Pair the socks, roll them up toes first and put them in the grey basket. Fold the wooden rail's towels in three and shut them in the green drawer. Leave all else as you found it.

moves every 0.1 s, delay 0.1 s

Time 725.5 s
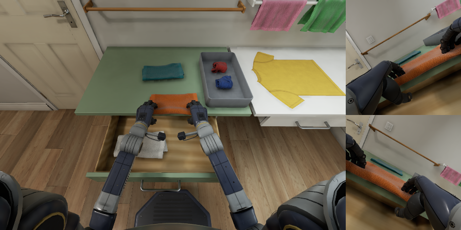C556 R524644347479578559500440580051t515515625i521579625m504582625r488582621l473586610e563631223 L481644347520578559500560420053t515486625i521420625m504417625r487420622l472419609e449630221 E500555

R501502497507500500500t500504500i500495500m499495500r500495500 L501502497507500500500t500496500i500505500m500505500r500505500l500505500
R499502497504500500500t500504500i500495500m499495500r500495500 L502501496505500500500t500496500i500505500m500505500r500505500
R499501497502500501500t500504500i500495500m500495500r500495500 L501501497503500500500t500496500i500505500m500508500r500505500l500504500
R500500497502500501500t500504500i500495500m500495500r500495500 L500500497t500496500i500505500m500505500r500505500l500503500
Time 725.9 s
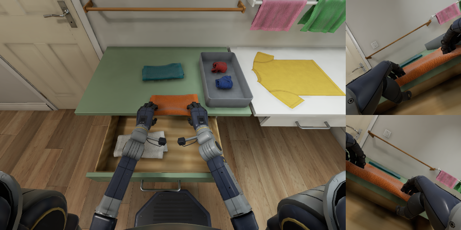C556 R524644347479573565500433574041t515520625i521574626m504578625r488578622l473590609e562630221 L482644346520573566500567426043t515482625i521424626m504422625r487425622l472425609e451630218 E500555

R500500496t500504500i500494500m500495500r500495500 L500499497t500496500i500506500m500505500r500505500l500505500
R500499496t500504500i500495500m500494500r500495500 L500499497501500500500t500495500i500506500m500505500r500505500
R500499497500500500500t500504500i500494500m500494500r500495500 L500499497t500495500i500506500m500505500r500506500l500505500
R500499497t500504500i500495500m500494500r500495500 L500499497t500495500i500506500m500505500r500506500
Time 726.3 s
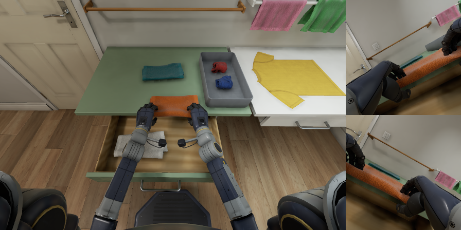C556 R524644346479571567500432573033t515524625i521570626m504573626r488574622l472590609e562630220 L482643346520571567500569427034t515477625i521429626m504427625r487429622l472429609e451630217 E500555

R499499497500500500500t500504500i500494500m500494500r500494500 L500499497t500495500i500507500m500506500r500506499l500505500
R499499498t500504499m500493499r500494500 Lt500495500m500506500l500503500
R500499498t500504500i500495499m500493499r500494500 L500500498t500495499i500506499m500506499r500505499l500503500
Rt500500499m500498499r500492499 L500500498m500506499
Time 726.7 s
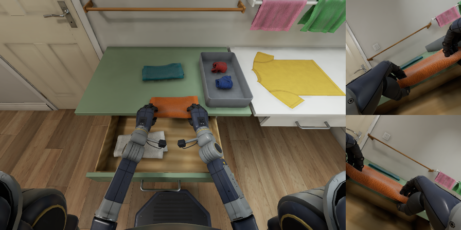C556 R524643345479571567500431573023t515528625i521565626m504568626r488569622l472590609e562630219 L482643345520571567500569427023t515471625i521435626m504432626r487435622l473434609e451629217 E500555

Rt500508498i500493498m500497499r500491499 L500500498t500494498i500506498m500502499r500506500l500505500
R500500499t501516495i499489497m500495498r500492499 Lt501488496i499509497m500503498
Rt502521493i499487496m500494498r500495498l500499500 Lt501481494i499512496m500505498
Rt501515494m500495498r500495498
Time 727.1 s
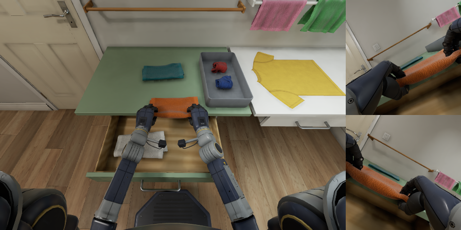C556 R524642345478571567500431573011t516536623i521560625m504564625r487563622l472590609e562630219 L482642345520571567500569427013t516465623i521439625m504435625r487439622l473439609e451629216 E500555

Ri500489496 Li499510497
Rt501510497r500498499l500499500 Lt501490496r500503500l500501500
Rt501511496l500498501 Lt501488495i500512496m500504499
Rt501512496i499488496m500496499 Lt502487495i500513496m500505499
Rt501512495 Ll500501500
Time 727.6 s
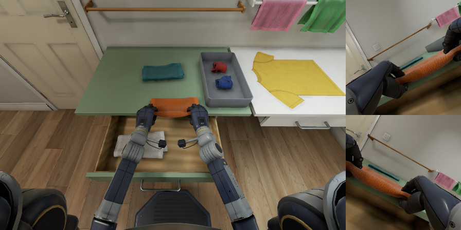C556 R524642345478571567500431573006t516540621i521560625m504562624r487562621l472588610e562630219 L482642345520571568500569428006t516460622i521440625m504437624r487440622l473441609e451629216 E500555

Rl501501500 Lt501486494r501503499
Rm500495499l501502499 Lt501485494i499513496m500505498l500501500
Ri500487496 Lr500503499l500501500
hold
R500502499t501513495 L500502500m501505498r500503499
R500500498 L500499499i499514495l500501500
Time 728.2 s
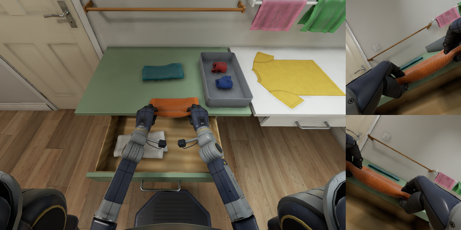C556 R524642345478571567500431572005t516540622i521559625m504561625r487562621l473586610e562630219 L482642345520571568500569428006t516460622i521440625m504438624r487442622l473442609e451629217 E500555

R500497498498500500500m500495498 L500496498498500499500
R500493497i499487495 L499493498497500499500
R500490496498500500500 L500490497r500502500
R500488495497500499500 L500488496498499500500m500505499
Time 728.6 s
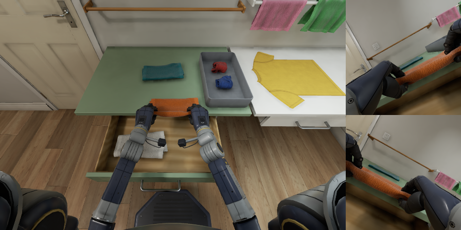C556 R524640344478572566500433574005t516540622i521559625m504560624r487561621l473586610e563629219 L482640344521573566500567426005t516460622i521440625m505438624r487443622l473443609e450629217 E500555

R500486495497500499500 L500487495497499500500
R500486495497500500500 L501486495497500500500
R500486494497500500500 L501486494497501500500
R501486494497500500500t501514494 L501486494496500500500t502484493r500501500
